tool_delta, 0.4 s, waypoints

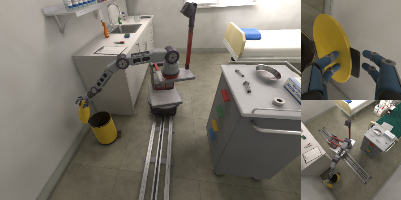R -768 900 1053, -80 60 -8, -59 -80 -6, 58, tips 19 -37 147, 18 37 146, -18 37 147, -18 -37 147. Base. Camera 1493, -5 65 76, 100 7 0

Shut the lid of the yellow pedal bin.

R500369407489499500501t500499500i500500500m500500500r500500500 B500500500
